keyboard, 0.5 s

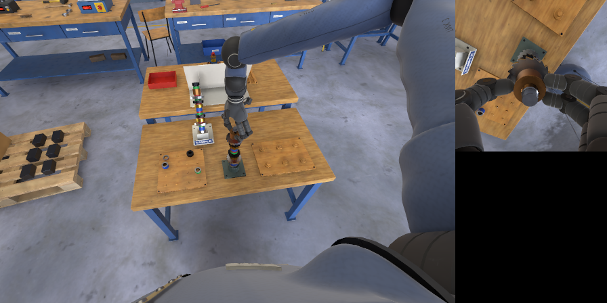R 33 644 592, 2 100 -3, 60 -3 -80, 42, tips 0 -37 164, 15 27 159, -15 28 160. Base. Head -11 52. Camera 930, 0 79 61, 100 0 0

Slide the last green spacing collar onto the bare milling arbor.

> z7 thumb 0 2 -6 index 0 6 2 middle 0 6 2
